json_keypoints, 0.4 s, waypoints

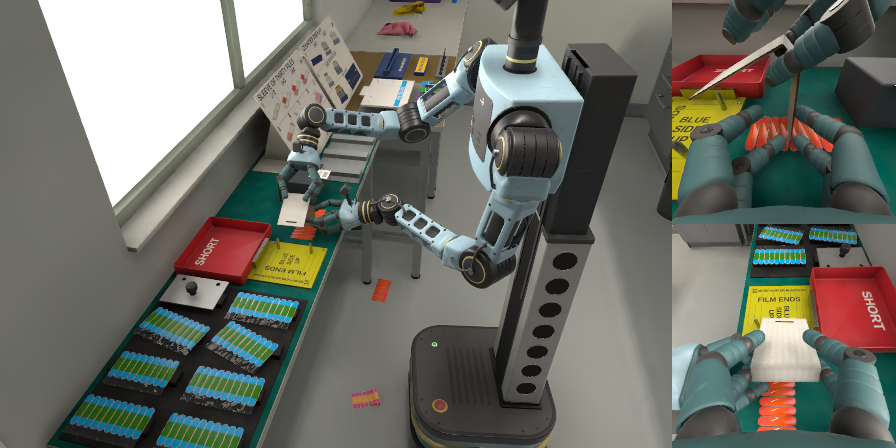R 554 -34 916, 12 73 -67, 99 -17 0, 38, tips 18 -27 131, 19 27 131, -19 40 131, -19 -35 131. L 511 -42 840, 95 -16 -28, -16 -99 0, 31, tips 19 18 131, 19 -29 131, -19 -5 129, -19 18 131. Base. Camera 335 1083 1675, 9 -79 -60, -100 -8 -3
{"right": {"points": [539.5, -121.9, 997.0, 525.3, -29.4, 916.4, 582.8, -39.2, 916.2], "thumb": [18.3, -27.3, 131.3], "index": [18.6, 27.2, 130.9], "middle": [-18.6, 39.7, 131.4], "ring": [-18.6, -34.8, 131.4]}, "left": {"points": [397.7, -23.2, 873.2, 507.3, -67.3, 839.8, 515.6, -16.5, 839.7], "thumb": [18.6, 18.3, 130.8], "index": [18.6, -29.3, 131.0], "middle": [-18.6, -5.0, 129.1], "ring": [-18.6, 18.2, 131.0]}, "base": [0.0, 0.0, 0.000]}

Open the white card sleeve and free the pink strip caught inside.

{"right": {"points": [539.5, -121.8, 996.8, 525.0, -29.2, 916.3, 583.2, -39.0, 916.1], "index": [18.6, 27.3, 130.8], "middle": [-18.6, 32.1, 131.3], "ring": [-18.6, -27.1, 130.8]}, "left": {"points": [403.1, -24.4, 872.8, 512.2, -68.5, 838.1, 520.6, -17.4, 838.1], "thumb": [18.6, 19.7, 132.1], "index": [18.6, -28.7, 131.0], "middle": [-18.6, -4.7, 128.6], "ring": [-18.6, 18.5, 131.1]}, "base": [0.0, -0.1, 0.000]}
